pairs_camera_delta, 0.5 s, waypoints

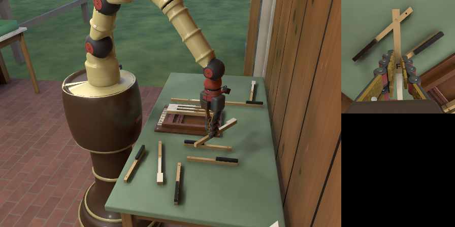R 167 76 1223, 3 86 51, -66 -37 66, 11. Base. Camera 1640, -3 -85 -52

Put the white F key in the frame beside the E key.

position x=-8 y=-45 z=+73 rotation rx=-0.7 ry=-35.6 rz=-21.3 grip=-11 | base forward=+0 left=+1 turn_left=+0.0
